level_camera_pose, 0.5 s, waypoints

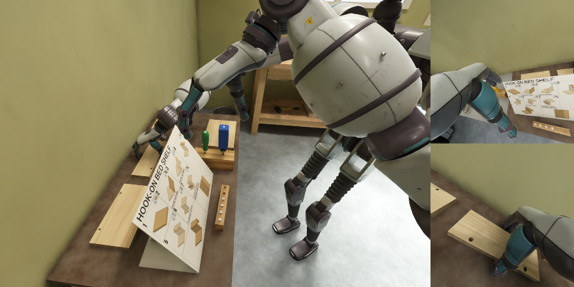R -312 706 779, 0 100 0, -99 0 13, 104, tips 21 -4 153, 30 120 155, 6 121 154. L 5 257 405, 0 100 0, 92 0 40, 119, tips 22 14 152, 30 -130 154, 6 -130 154. Base. Camera 727, 1 62 78, 100 -1 0
R422677445500600500401500513104t500500500i500500500m500500500 L501564351500600500592500540119t500500500i500500500m500500500 B500500500

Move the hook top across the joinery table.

R422677445500600500401500513084t500512500i500489499m500491500
